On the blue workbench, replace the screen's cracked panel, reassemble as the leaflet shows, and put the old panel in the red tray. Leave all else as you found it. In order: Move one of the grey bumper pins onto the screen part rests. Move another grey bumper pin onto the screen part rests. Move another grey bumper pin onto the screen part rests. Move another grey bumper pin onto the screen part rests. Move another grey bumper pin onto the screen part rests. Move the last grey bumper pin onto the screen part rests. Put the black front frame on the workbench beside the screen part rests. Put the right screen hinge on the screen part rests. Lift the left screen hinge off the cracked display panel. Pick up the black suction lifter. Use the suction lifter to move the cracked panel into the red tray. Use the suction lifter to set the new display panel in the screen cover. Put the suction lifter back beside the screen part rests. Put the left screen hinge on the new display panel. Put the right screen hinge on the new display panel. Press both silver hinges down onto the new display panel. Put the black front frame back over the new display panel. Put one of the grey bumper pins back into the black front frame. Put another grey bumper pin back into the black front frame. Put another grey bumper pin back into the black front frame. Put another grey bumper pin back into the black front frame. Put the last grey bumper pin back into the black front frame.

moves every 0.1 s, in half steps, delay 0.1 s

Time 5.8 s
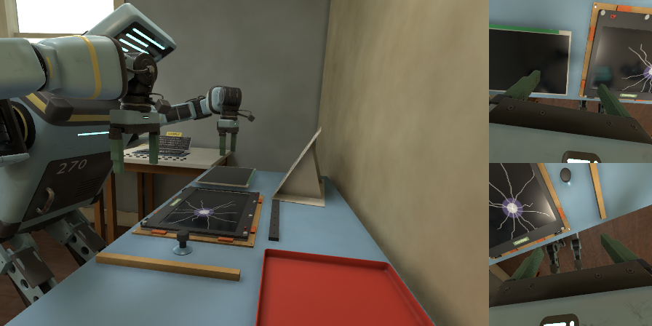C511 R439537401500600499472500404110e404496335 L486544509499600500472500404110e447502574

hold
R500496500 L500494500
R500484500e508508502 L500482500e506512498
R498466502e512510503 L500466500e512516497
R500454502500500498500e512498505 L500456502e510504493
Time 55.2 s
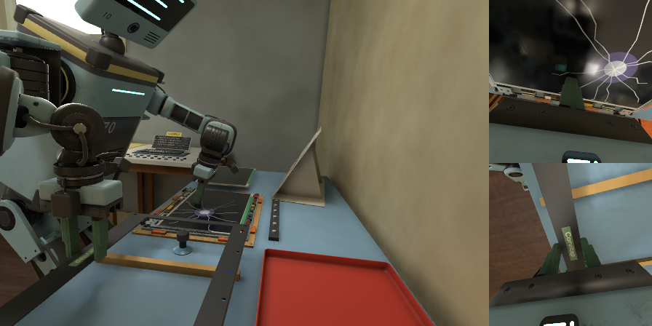C511 R435565346500600500599500488039e365492315 L464577454474596504487500401000e473525529

R482522420e457500508
R490540449e482506504 Le497506503
R496548474
R502542491
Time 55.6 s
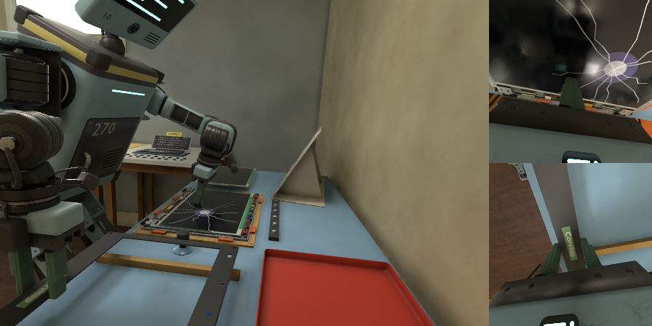C511 R430570332499600500599501488039e360493317 L464577454474597504487500401000e473525529

R502526500
hold
hold
R502502500500500500515
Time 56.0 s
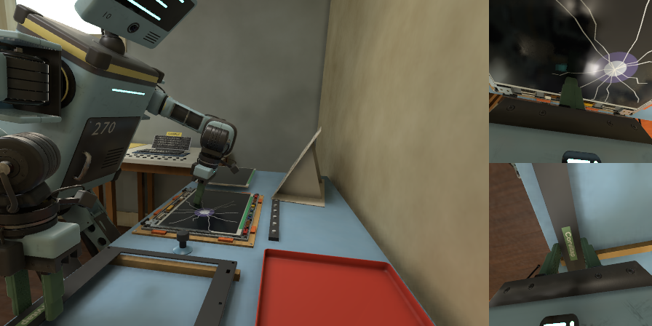C511 R430575331499600499599500488039e361493316 L464577454474596504487500401000e473524529

hold
hold
R504500499
R504498499
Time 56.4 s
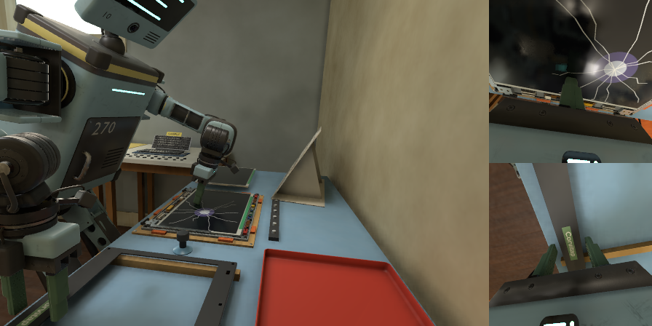C511 R430575331500600499599500488054e361493316 L464577454474596504487500401000e473524529

R504480501
R503462503500502500500
R506462519500512502500
R508476537499522504488
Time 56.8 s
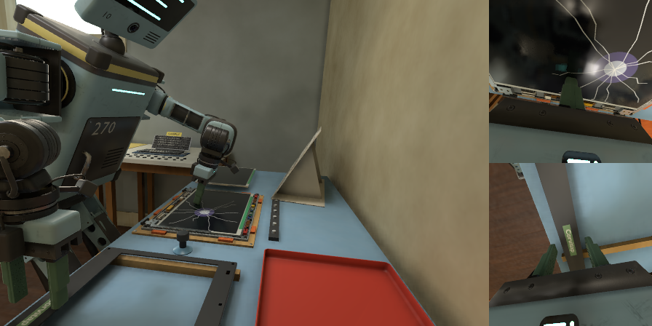C511 R430570332500600499599500487054e360492317 L464577454474596504487500401000e473524529

R511488555497530505500
R510496563497534505500
R511500567497536505500
R513502567497538505500
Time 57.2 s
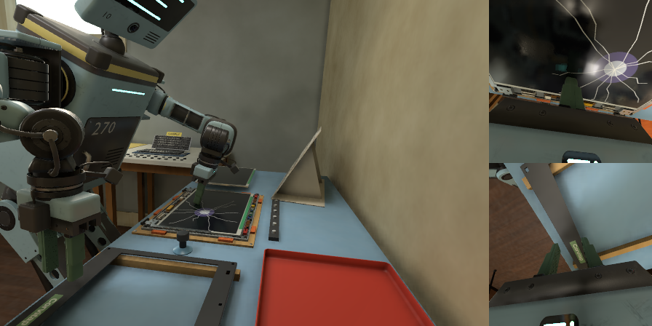C511 R432567344497600497593502465042e366492315 L464577454474596504487500401000e473524529

R511500567497538505500
R512500569497538507500
R512500569497538507500
R511500567497536505500e575502503
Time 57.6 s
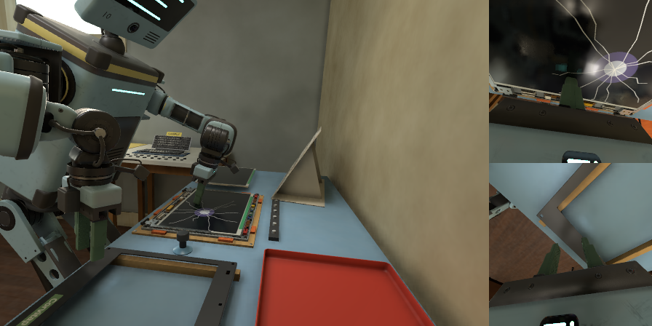C511 R434567359492600496580504440042e379494314 L464577454474596504487500401000e473524529

R511500567497536505500e578500509
R513500567497538505500e581500512
R512502569497538505500
R512500569497538505500
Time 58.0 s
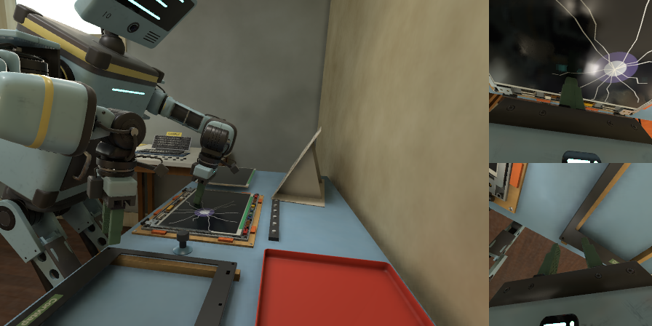C511 R437567374489599496560503420042e396495316 L464577454474596504487500401000e473524528

R511500567499538504500
R513500567499538504500
R512502561497538505500
R511504555497536505500
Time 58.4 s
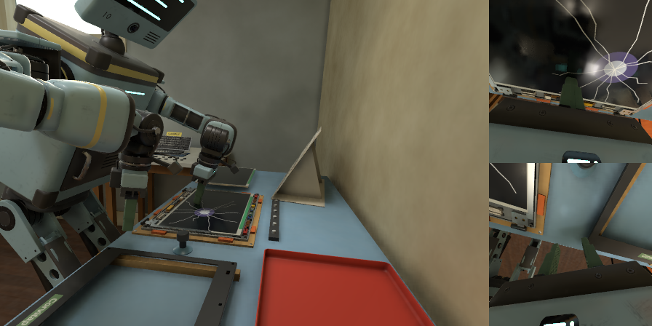C511 R439567390485599497533503406042e416497323 L464577454474596504487500401000e473524528

R509506559497536505500
R511510565497534505500e565510543
R512516571497536505500
R510520572497536505500
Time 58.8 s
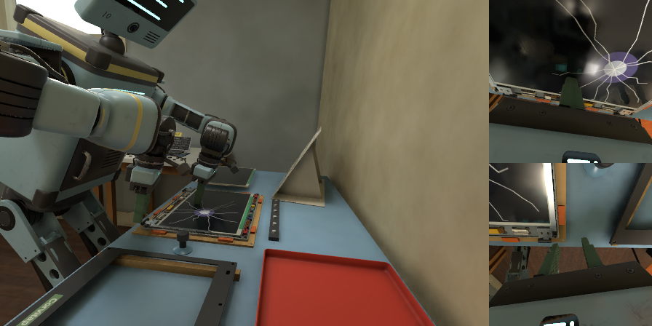C511 R441568402482598499510501401042e427499329 L464577454474596504487500401000e473524529

R508520562499532504500
R509518547498526502500
R506510525
R504504507500504500500
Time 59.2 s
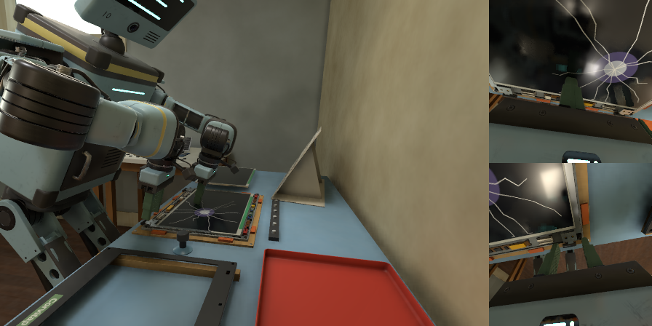C511 R442572414480598501489499401042e437504339 L464577454474596504486500401000e473524528

hold
hold
hold
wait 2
R492506500500500502500
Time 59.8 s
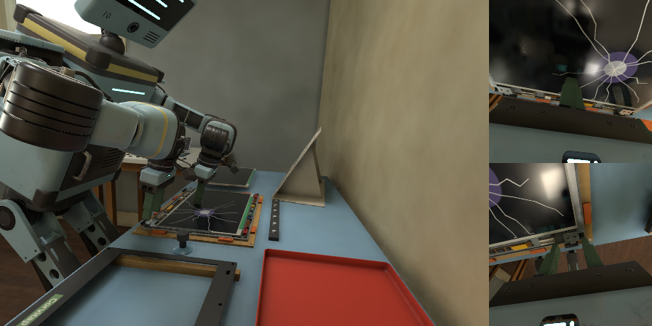C511 R442572415480598502488499401042e438504340 L464577454474596504486500401000e473524528

R480512501
R474520502
R476522503
R484524502502500502500
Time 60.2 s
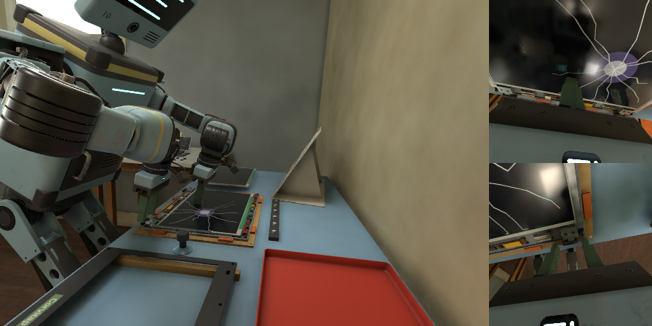C511 R437575415479598502488499401042e437507340 L464577454474596504487500401000e473524528

R496522499
R502514498e503498503
Re502498502
hold
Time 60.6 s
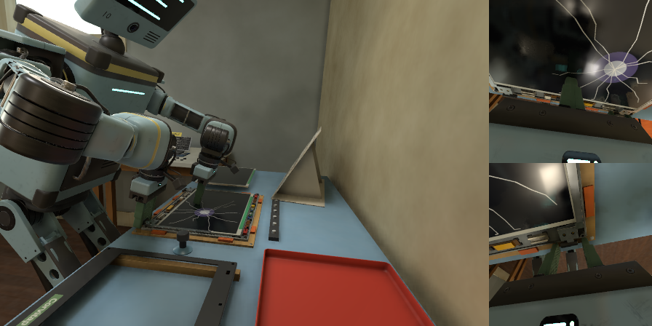C511 R436578415479598503488500401042e437508340 L464577454474596504487500401000e473524528

R502500500500500500460
R502502500500500500460
R504502499500500500462
R503502497
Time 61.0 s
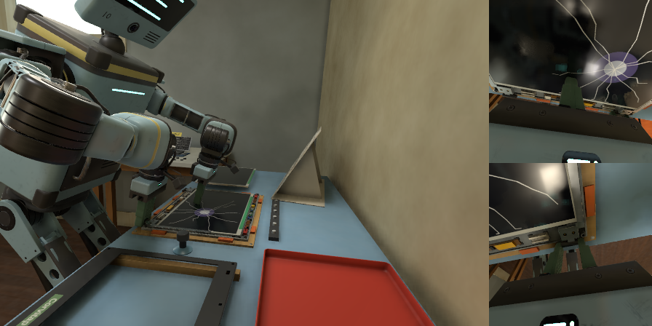C511 R436578416479598503488500401029e437509340 L464577454474597504487500401000e473524528

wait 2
R503494497
R503488497
R503482497
R502480498 L500524500
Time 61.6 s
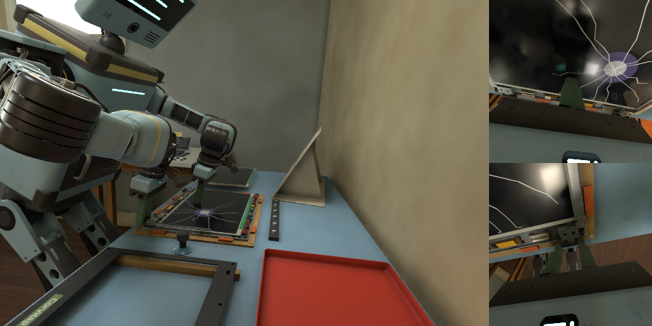C511 R436576415479598503488500401029e437508339 L464577454474596504487500401000e473524528

R503470493 L500506500
R500462482 L497486507
R494470446 L483472535
R486486413e418470430 L468468565498498498540
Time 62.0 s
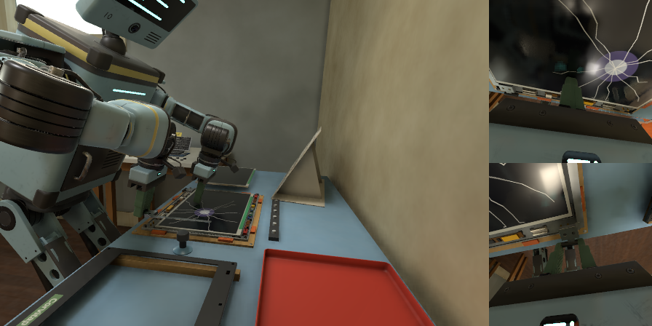C511 R436570412479598503488500401029e435504337 L464575455474596504487500401000e473524529

R480500396e397474427 L456482586499498496540
R483506399e393482436 L452492595499500496540
R490528428e428496463 L455500601499502496527
R496550464 L461502597
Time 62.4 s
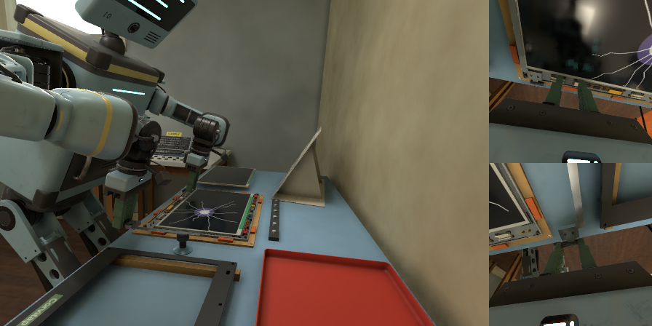C511 R432570391479598503488501401029e415499323 L455571473477597502487499401036e470523546

R497556488 L476508583502500498500
R500548498 L493510561
R500528500 L499506533
hold
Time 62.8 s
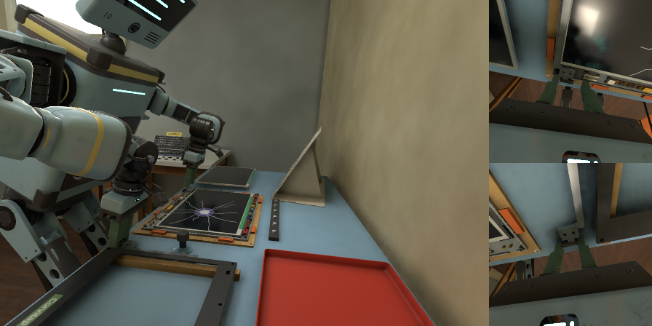C511 R432580389478598502488500401029e411503322 L451572489479598502487500401042e463521564

hold
L502502500
hold
hold
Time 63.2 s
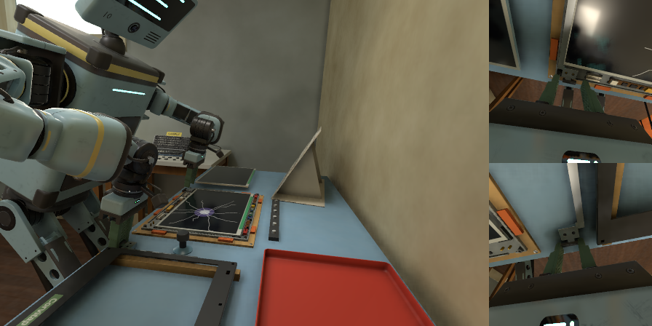C511 R432580389479598502488500401029e412503322 L451573489478598503487500401042e462521565

hold
hold
hold
L498500500
hold
hold
hold
R500500500
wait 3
R500500500500500500513
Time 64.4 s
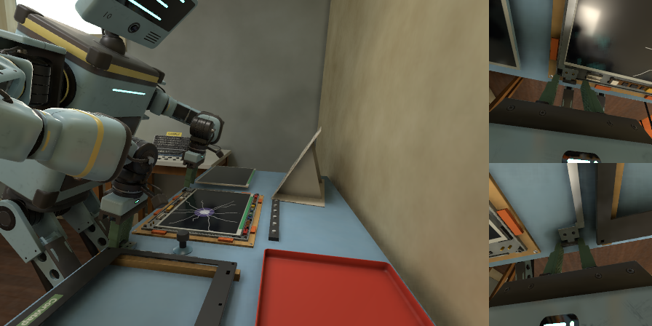C511 R432580389479598502488500401029e412503322 L451573489478598503487500401042e462521565

hold
hold
hold
R500494500
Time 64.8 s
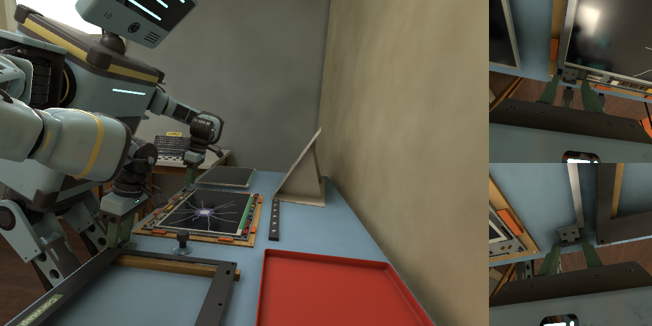C511 R432580389479598502488500401042e412503322 L451573489478598503487500401042e462521565

R500476500
R504458507
R516452523
R529458547500500502460
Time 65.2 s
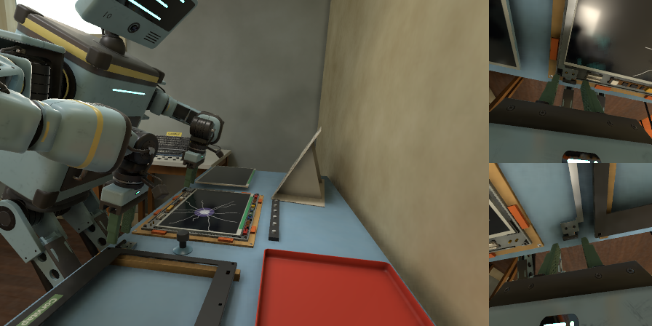C511 R433574390479598502488500401042e411501321 L451573489478598503487500401042e462521565

R545478570500500502460
R554494584500500502464e601506565
R557500589e602504577
R558500591500500502500 L496502501
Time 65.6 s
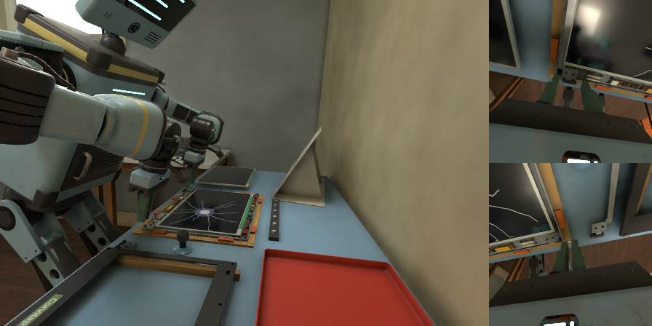C511 R443570405478597503488500401000e428501330 L451573489478598503487500401042e462521565

R556500592501500504500 L484506502
R554502592 L476512501
R550502593 L472518502
R549504596500500500500 L476522501
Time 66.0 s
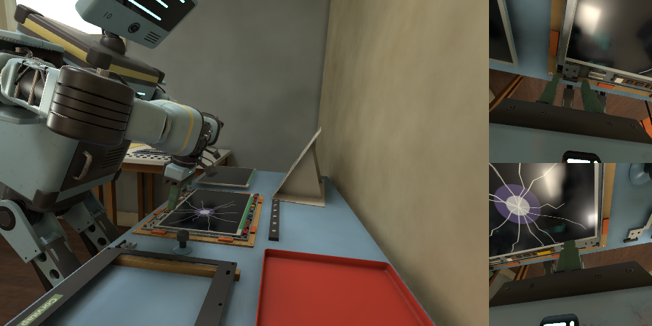C511 R455570425475597503488500401000e445503348 L447574490478598503487500401042e461522565

R547504596500500502500e548508594 L486522501
R538510586e538506584 L496518501
R525530556
R512544526
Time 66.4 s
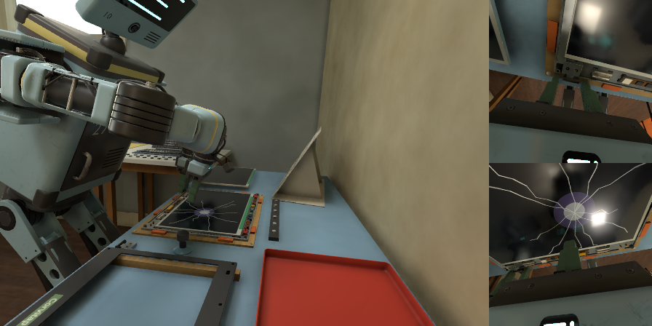C511 R463572444474596503488499401000e456505368 L445579490478598503487500401042e460525566

R506540507
R502528500
R502526498 L502502500500500500460
L504502501500500500460
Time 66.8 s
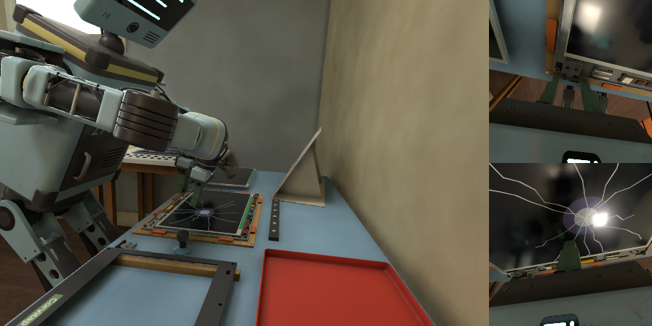C511 R464576446474597503488500401000e457509372 L444578490478598503487500401042e460525566

L504502501500500500461
hold
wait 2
L504494499
L504486499
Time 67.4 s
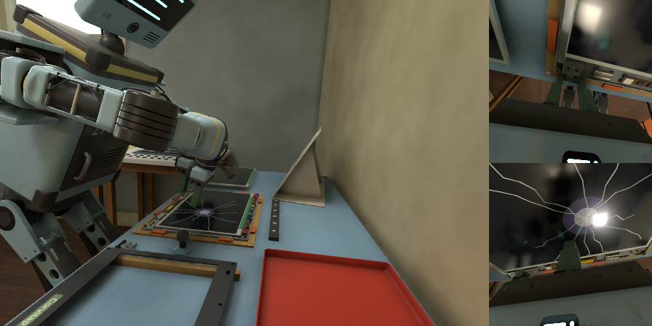C511 R464576446474597503488500401000e457509372 L444579490478598503487501401028e460525566

L502480500
R502522498 L502480502
R502506498 L505468505
R501484496 L508456517
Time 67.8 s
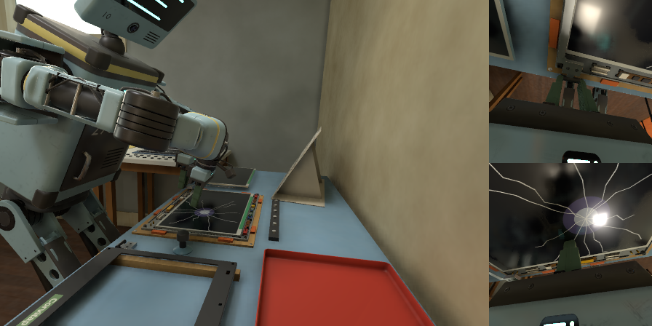C511 R464576446474597503488500401000e457509372 L445573490479598503487500401028e461523566

R499462488500504498500 L520460551
R497452478496508493540 L530472586
R497468470491516488540e496464472 L536482603
R501488459488522482540 L538486604
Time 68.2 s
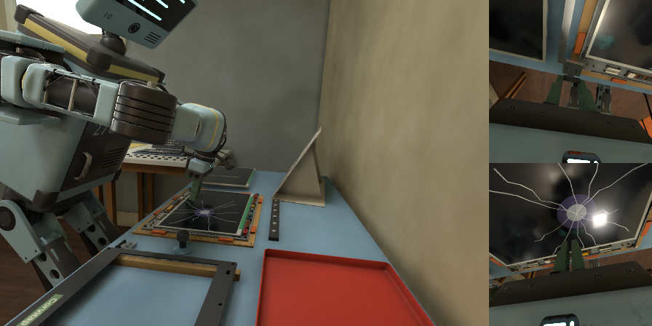C511 R464569442478597502484498401014e456505369 L449567503478598502487500401028e456516576

R501500451485524479527 L538488602
R500500447485526479500 L537488598
R498500445485526479500 L529490584
R498500445485526479500 L523492563
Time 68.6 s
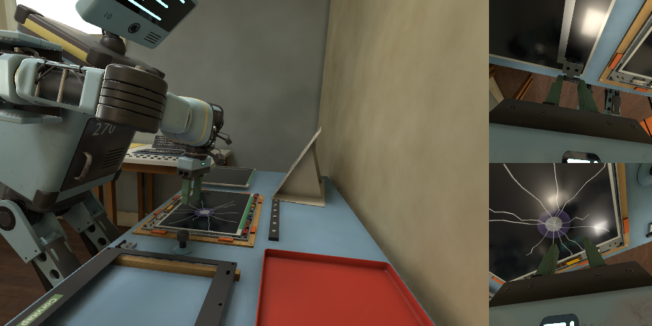C511 R464568432493600494465492407048e454500362 L458564524478598502487499401028e440506593

R498500445483526479500 L511496532
R498498445483526479500 L505498511
R498498445485526479500e489484478
R498498445485526479500 Le503494497
